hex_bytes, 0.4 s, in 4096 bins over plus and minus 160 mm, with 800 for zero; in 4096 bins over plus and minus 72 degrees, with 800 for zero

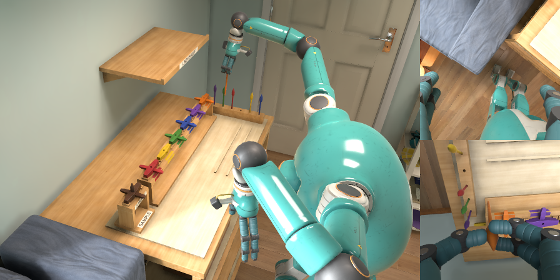R 113 798 1618, -14 99 0, -35 -5 -94, 2, tips 0 -11 129, 12 7 129, -12 10 131. L 110 771 683, 0 100 0, -23 0 97, 126, tips 0 75 145, 12 -74 147, -12 -74 147. Base. Camera 1063, 3 59 81, 100 -4 0

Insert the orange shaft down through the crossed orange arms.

3F894F85F7E1827803FFF800800800800800800800800800800800800800800800000800800800800800800800800800800800800
